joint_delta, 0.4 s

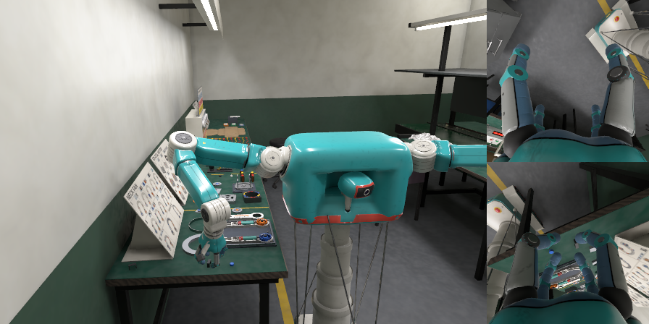R joints 37 105 -58 125 -86 82 8, 238 -496 899, -31 -14 -94, -86 -39 34, 35, tips 0 -24 123, 24 0 123, 0 24 123, -24 0 123. L joints 65 81 -39 114 -78 106 -40, 394 360 1071, 0 0 -100, 0 -100 0, 126, tips 0 73 123, 73 0 123, 0 -73 123, -73 0 123. Torso joints 438. Base. Camera 1174 -414 1516, -95 3 -30, 4 100 -2

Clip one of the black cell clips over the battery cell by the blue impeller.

R452579469439520421362500t500500500i500500500m500500500r500500500 Lt500500500 B499500500
